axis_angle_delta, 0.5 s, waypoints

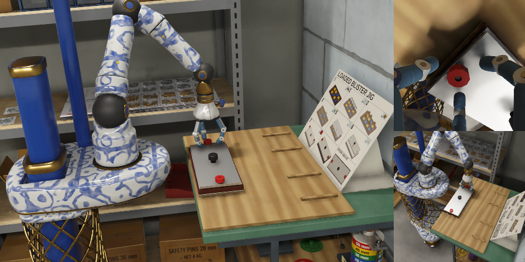R 374 135 66, -1 -1 -100, 20 -98 1, 60, tips 0 -38 146, 33 18 147, -33 19 147. Base. Camera 195 -1430 766, 8 92 -39, 99 -12 -6

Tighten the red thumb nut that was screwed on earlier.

position: -0.2 -0.3 3.1; rotation: 0.87 -0.07 0.48 0.3; gripper: 6.1; thumb: 0.0 -0.1 0.0; index: 0.0 0.0 0.0; middle: 0.0 0.1 -0.1
base: 0.0 0.0 0.0
